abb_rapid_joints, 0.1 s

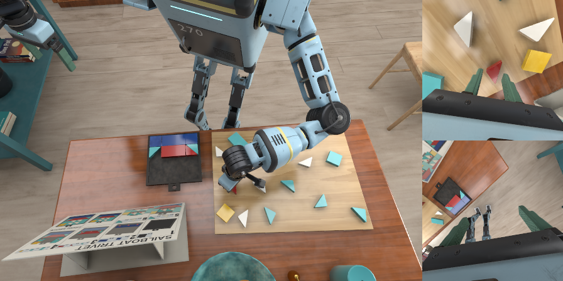R joints 137 53 -88 101 109 -107 51, 461 -294 408, 0 0 -100, 0 -100 0, 110. L joints 69 46 -58 100 60 -92 116, 480 272 50, 0 1 -100, 94 -33 0, 42. Torso joints 439. Camera 748 328 918, -40 -20 -89, -41 91 -2
T_ROB_R: MoveAbsJ [136.8,53.5,-88.3,101.4,108.7,-107.3,51.0], vmax, fine, tool0;
T_ROB_R: g_MoveTo 110.0;
T_ROB_L: MoveAbsJ [68.7,45.5,-58.2,100.2,60.4,-92.5,116.1], vmax, fine, tool0;
T_ROB_L: g_MoveTo 42.4;
Set_torso [439.1];

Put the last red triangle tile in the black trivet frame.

T_ROB_L: MoveAbsJ [68.5,45.4,-58.3,100.0,60.1,-92.2,116.1], vmax, fine, tool0;
